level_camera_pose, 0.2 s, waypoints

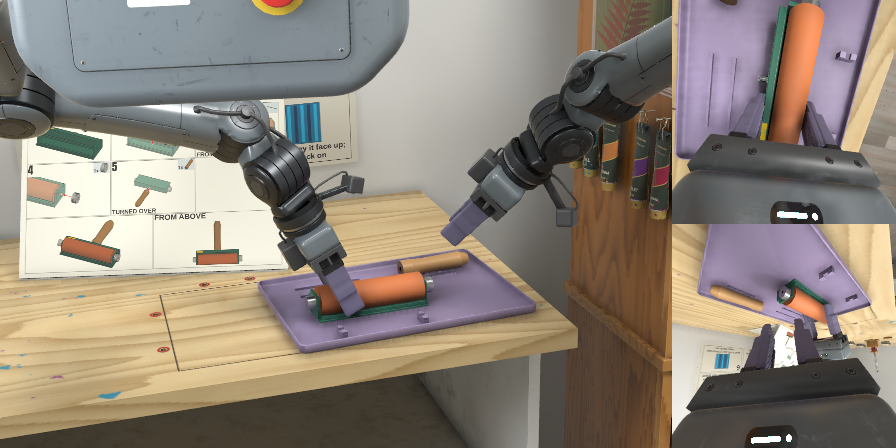R 145 483 1358, -59 72 36, -39 13 -91, 30. L -13 575 1353, 39 91 12, 31 -1 -95, 52. Base. Camera 1444, -1 33 94, 100 4 0
R536621590441572536461513409030 L497644588539591512531499405052 B500500500

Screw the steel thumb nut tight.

R538625592452574548489549413030 L497644588540591513531500405012
